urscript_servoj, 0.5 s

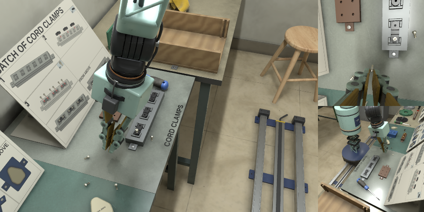R joints 39 45 110 36 23 26, 671 -419 61, 22 12 -97, -97 15 -20, 7. Torso joints 145. Camera 394 28 726, 21 -67 -71, -96 -29 0
servoj([0.6795, 0.7927, 1.9201, 0.6213, 0.4033, 0.4535])
rq_move(244)
set_torso([0.145])

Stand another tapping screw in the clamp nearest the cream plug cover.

servoj([0.8703, 0.8253, 1.9513, 1.1953, 0.6300, 0.3423])
rq_move(255)
